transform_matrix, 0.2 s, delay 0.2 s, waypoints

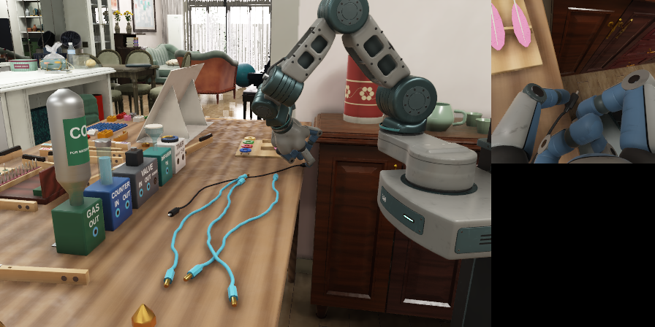R 267 -344 27, -52 -44 -73, -36 89 -28, 21, tips 0 -20 157, 21 0 125, 0 20 157, 23 0 99. Base. Camera 616 820 380, -14 -95 -29, -99 15 0
matrix: -0.774 -0.361 -0.520 0.267 -0.121 0.890 -0.439 -0.344 0.621 -0.277 -0.733 0.027; gripper: 0.021; thumb: 0.000 -0.020 0.157; index: 0.021 0.000 0.125; middle: 0.000 0.020 0.157; ring: 0.023 0.000 0.099
base: 0.000 0.000 0.000

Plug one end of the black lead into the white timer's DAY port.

matrix: -0.773 -0.359 -0.523 0.264 -0.109 0.887 -0.448 -0.349 0.625 -0.289 -0.725 0.013; ring: 0.024 0.000 0.098
